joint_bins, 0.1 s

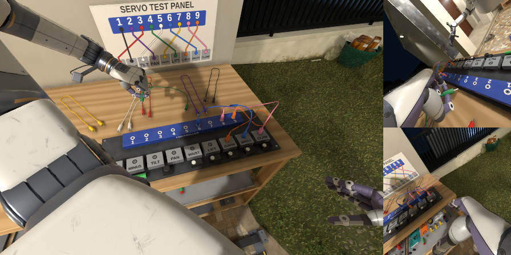R joints 14 67 -25 127 -91 40 -130, 425 -142 107, -21 82 -53, 98 15 -15, 96, tips 15 -12 123, 21 106 124, 4 106 125, -13 107 122, -28 104 102. L joints 1 124 -49 97 15 68 44, 355 484 139, 23 -27 -94, -30 89 -33, 2, tips 18 -34 106, 19 -57 107, 6 -45 63, -10 -43 56, -22 -42 51. Torso joints 619. Base. Head 40 50. Camera 108 51 526, 49 41 -77, 64 -77 0

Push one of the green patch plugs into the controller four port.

128 128 128 129 127 128 129 255 128 128 128 128 128 128 128 128 128 128 128 128 128 128 128 129 128 127 128 128 128 127 0 128 128 128 128 128 128 128 128 128 128 128 128 128 128 128 128 128 128 128 128 128
